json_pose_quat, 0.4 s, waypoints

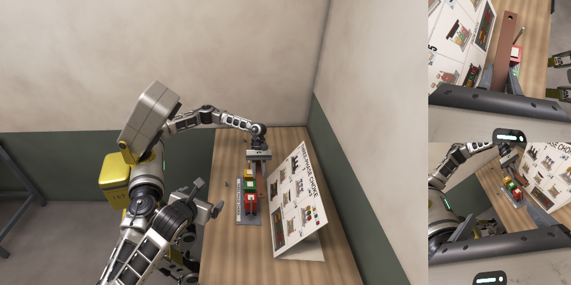R 246 -264 394, 38 72 -58, 83 -54 -13, 110. L 508 -18 165, -15 -61 -78, -97 23 0, 28. Base. Camera 251 -742 988, 8 77 -63, 98 -16 -8
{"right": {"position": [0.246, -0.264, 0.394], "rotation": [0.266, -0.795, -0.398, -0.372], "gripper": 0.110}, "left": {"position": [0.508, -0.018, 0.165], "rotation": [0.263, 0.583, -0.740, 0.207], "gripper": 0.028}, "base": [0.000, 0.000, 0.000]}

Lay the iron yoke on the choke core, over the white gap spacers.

{"right": {"position": [0.245, -0.264, 0.394], "rotation": [0.265, -0.795, -0.398, -0.372]}, "left": {"position": [0.480, -0.012, 0.164], "rotation": [0.263, 0.583, -0.740, 0.208], "gripper": 0.000}}
